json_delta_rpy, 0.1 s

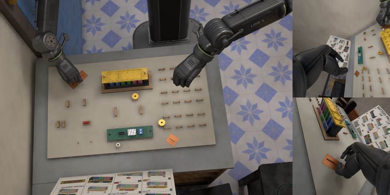R 395 -416 41, 0 0 -100, 80 61 0, 6, tips 14 26 90, 15 52 91, 6 37 62, -8 34 56, -18 33 50. L 542 -20 282, 19 -11 -98, -52 83 -20, 11, tips 12 -23 105, 13 -56 106, 5 -37 62, -8 -34 55, -18 -33 50. Base. Camera 960 -101 1364, -32 -3 -95, 7 100 -6

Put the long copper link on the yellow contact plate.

{"right": {"position": {"x": 0.5, "y": 0.1, "z": -7.7}, "rotation": {"roll": 0.2, "pitch": -0.2, "yaw": 0.0}}}
